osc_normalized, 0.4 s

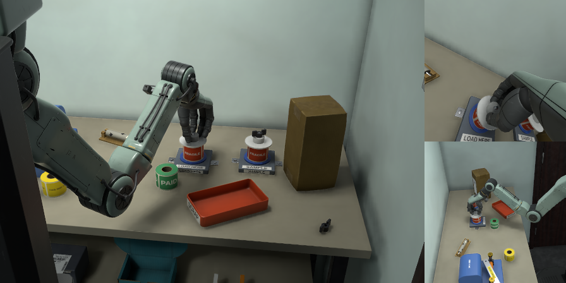R 645 -290 992, 0 0 -100, 92 -39 0, 25, tips 20 33 148, 27 76 150, 5 78 149, -16 71 146. Base. Camera -583 -326 1668, 87 -2 -50, -1 -100 1

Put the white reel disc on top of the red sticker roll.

[0.001, -0.001, -0.016, 0.000, 0.000, 0.000, 0.83, 0.000, 0.000, 0.000, 0.000, 0.000, 0.000, 0.000, 0.000, 0.000, 0.000, 0.000, 0.000, 0.000, 0.000, 0.000]
